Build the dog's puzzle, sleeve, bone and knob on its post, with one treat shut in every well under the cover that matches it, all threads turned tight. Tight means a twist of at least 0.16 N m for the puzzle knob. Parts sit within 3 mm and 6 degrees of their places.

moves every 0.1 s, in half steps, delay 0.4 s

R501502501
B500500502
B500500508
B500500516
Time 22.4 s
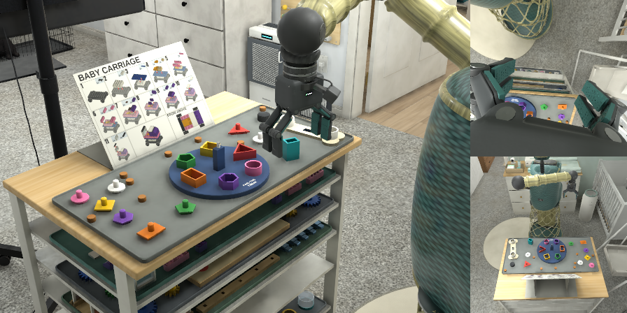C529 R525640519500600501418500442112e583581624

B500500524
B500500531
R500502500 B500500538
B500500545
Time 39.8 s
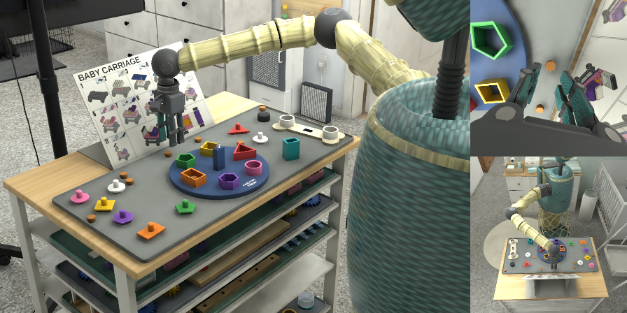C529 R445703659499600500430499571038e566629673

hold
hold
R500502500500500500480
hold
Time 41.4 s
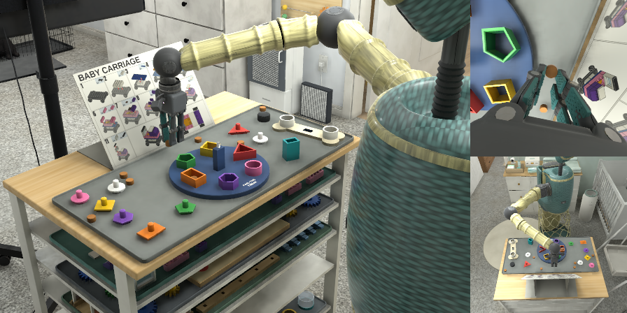C529 R447699656499600501430499571021e569627674

R514538483
R504528499
hold
hold
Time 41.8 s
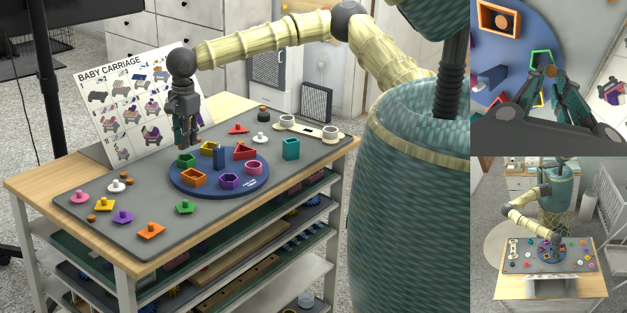C529 R458697639499600501430498571021e577625675

hold
R500504500
R500504500499500499510
hold
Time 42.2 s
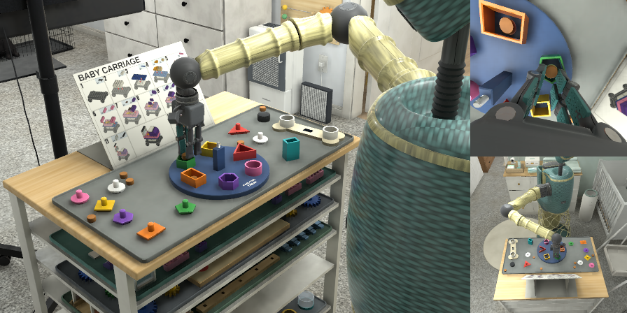C529 R460702637499600501430499571021e577626676

hold
hold
R501500501
R503486506500502500500
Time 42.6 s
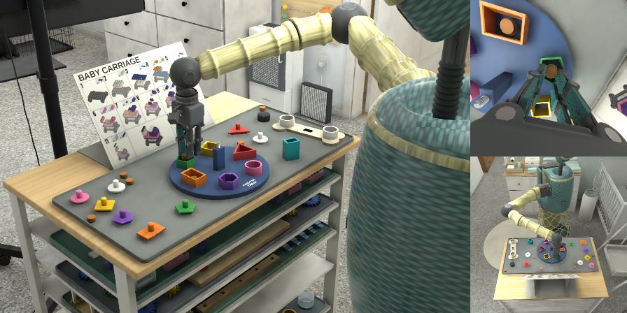C529 R460702637500600500430500571022e577626676

R503470514500508500507
R505466534500518500500e487480493
R508474551500528500500
R511486562499534501500
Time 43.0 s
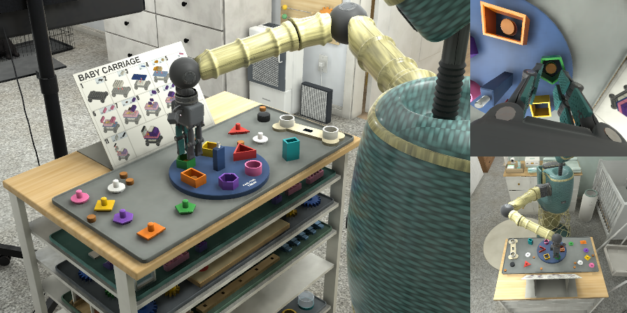C529 R460702637500600500430500571031e576626676

R511492565500534500500
R512498567500536500500
R511500565500536500500
R509502567500536500500
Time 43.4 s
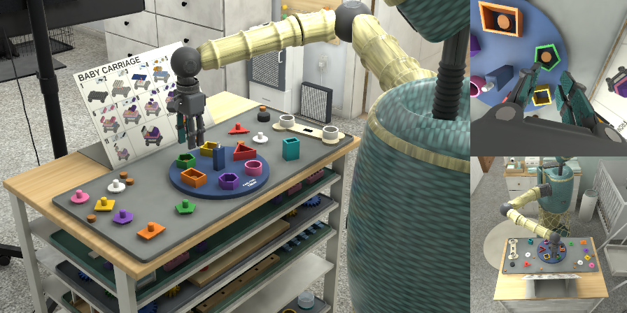C529 R461696642500600500437500578038e580625676

R509504567500536500500
R511508565500536500500
R511514565500536500500
R511522562501534499500e486496497
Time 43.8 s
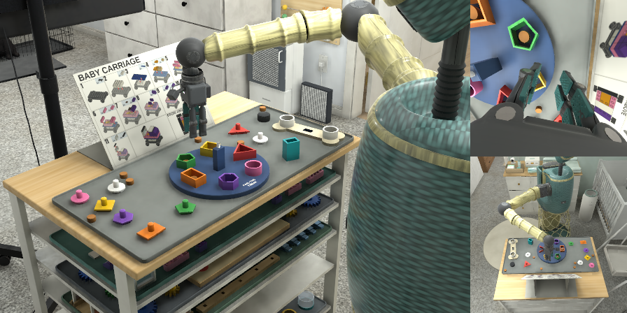C529 R463694657500600500463500593038e585625677

R510532555501530499500e487504499
R507536538501520501500e484502498
R504536521501510501500
R501522507500504500500
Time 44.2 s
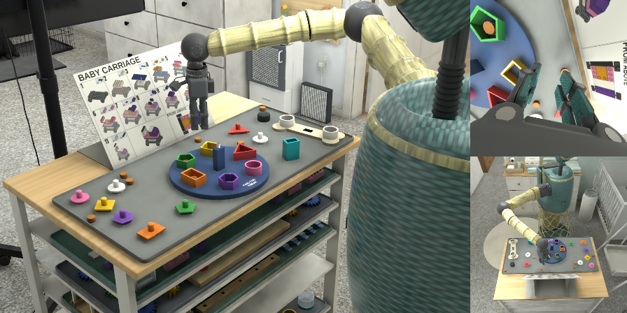C529 R466695671500600499490501599038e588626678

R501510501
hold
hold
R500510500
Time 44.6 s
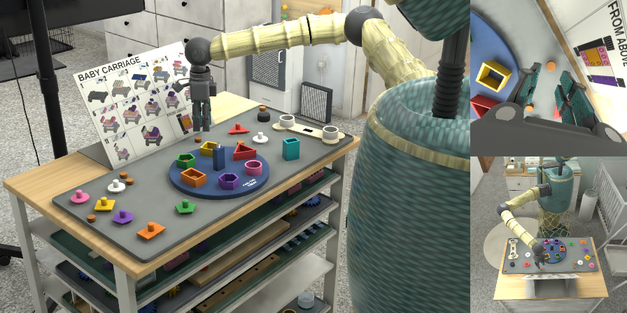C529 R467702680500600500506500600038e589630679

R500522500
R503538500
R501546501
R501536501
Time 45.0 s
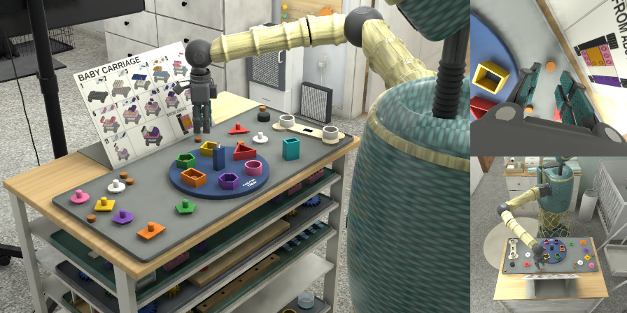C529 R467703680500600500506500600038e589630679

R500520500
hold
hold
R500502503500500500480
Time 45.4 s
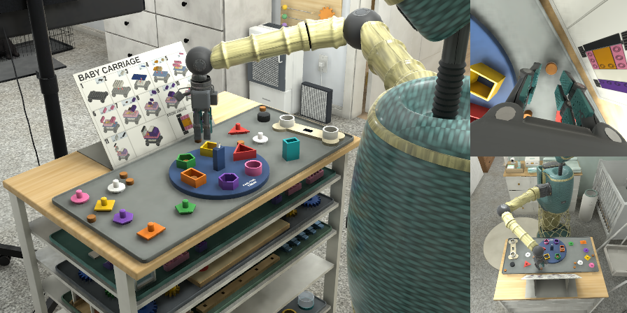C529 R467710680500600500506500600038e588632679

hold
hold
hold
R501500501
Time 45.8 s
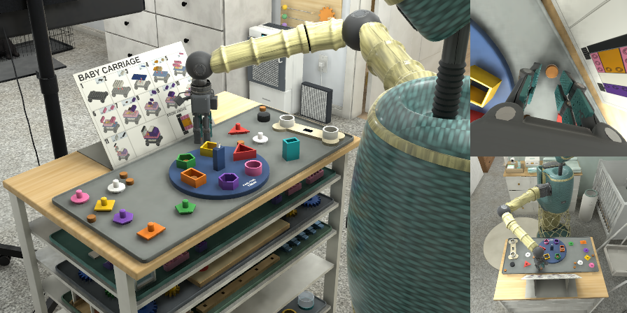C529 R467712680500600500506500600038e587633679

R501486501
R501468499
R504446490
R511434477
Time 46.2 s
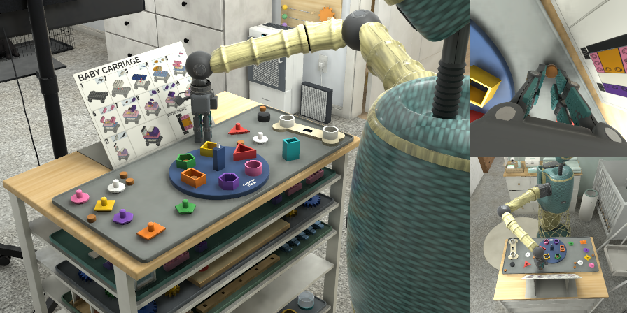C529 R467712680500600500506500600021e587633679

R520440455
R529458432
R533480420
R534498415
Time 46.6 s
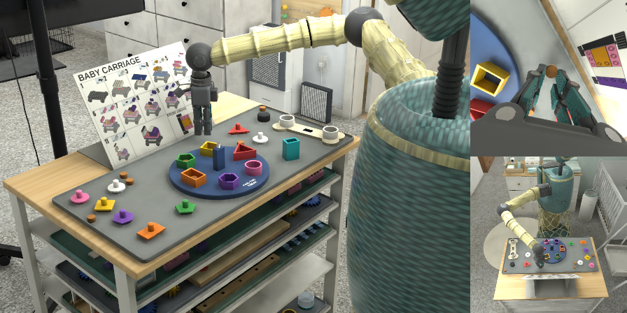C529 R468703678500600500506500600021e589630679

R532518424e492490497
R527530437e487498499
R517536463
R507534487
